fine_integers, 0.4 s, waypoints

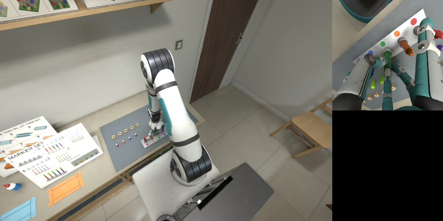R 441 -52 106, 0 0 -100, 100 0 0, 9, tips 0 -12 144, 98 -32 141, 8 10 145, -8 10 145, -94 -30 144. Base. Camera 4 146 1000, 50 -33 -80, -55 -84 0
44065,-5182,10558,-22209,-22205,4,890,0,-1182,14447,9795,-3210,14130,759,1015,14460,-759,1037,14509,-9371,-3039,14364,0,0,0

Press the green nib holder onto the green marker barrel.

43969,-5172,10595,-22189,-22191,20,20,0,-562,14132,9895,-3210,14031,465,532,14168,-453,556,14217,-9365,-3028,14371,-13,16,-2
